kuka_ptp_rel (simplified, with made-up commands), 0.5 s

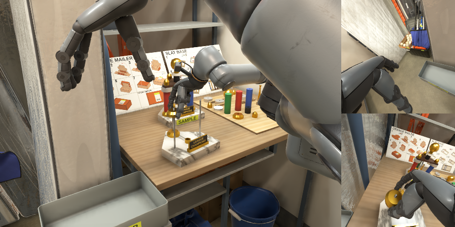R joints 67 32 -66 116 36 -100 122, 535 70 176, 12 32 -94, 89 -46 -4, 33, tips 17 8 124, 26 70 125, 6 45 63, -13 42 57. L joints 100 147 -61 124 -84 100 -132, 291 441 408, 0 -1 -100, -64 -77 1, 96, tips 17 13 122, 29 -106 123, 6 -107 125, -18 -107 121. Torso joints 605. Base. Camera -77 650 509, 68 -62 -38, -68 -73 -3

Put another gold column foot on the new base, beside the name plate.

R: PTP_REL {A1 -5.57, A2 -0.68, A3 -8.25, A4 -3.85, A5 -8.54, A6 7.66, A7 3.04}
R: GRIP(17.9)
L: PTP_REL {A1 0.06, A2 0.18, A3 -0.12, A4 0.14, A5 0.00, A6 -0.10, A7 -0.04}
